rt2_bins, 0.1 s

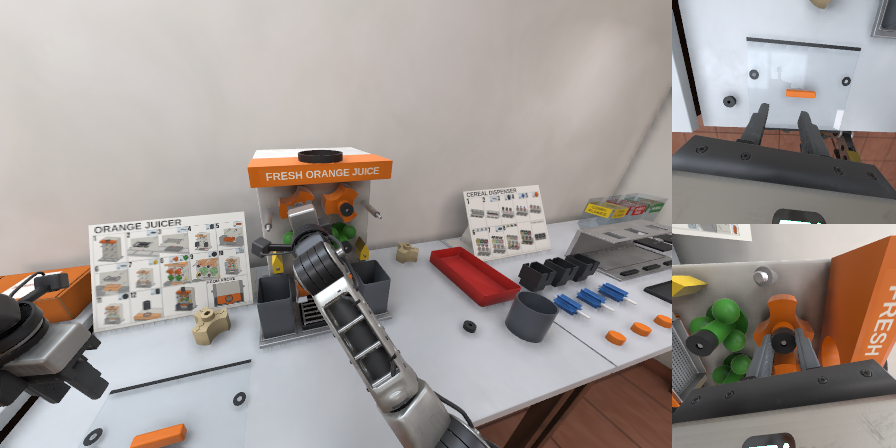R 609 28 345, 98 17 0, -4 19 98, 30. L 353 341 193, 15 0 -99, 0 -100 0, 42. Base. Camera 132 -8 541, 90 -8 -42, -9 -100 0

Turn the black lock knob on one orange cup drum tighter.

0 128 128 128 128 129 128 158 128 128 128 128 128 128 168 128 128 128
